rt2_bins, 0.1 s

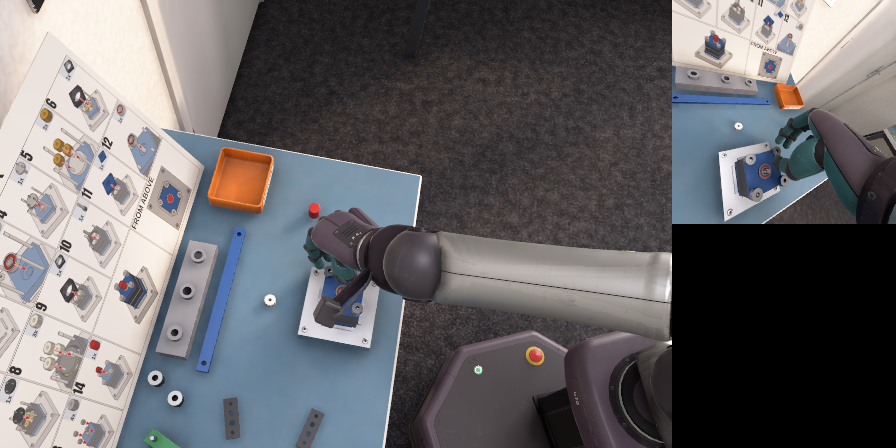R 472 -275 120, 0 2 -100, 42 -91 -2, 16, tips 15 32 124, 24 62 125, 7 63 125, -10 40 66, -21 39 59. Base. Camera 584 14 925, -15 -40 -91, -97 24 6

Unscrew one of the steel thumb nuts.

0 128 128 128 128 127 84 212 128 128 128 128 128 128 128 128 128 128 128 128 128 128 128 128 128 128
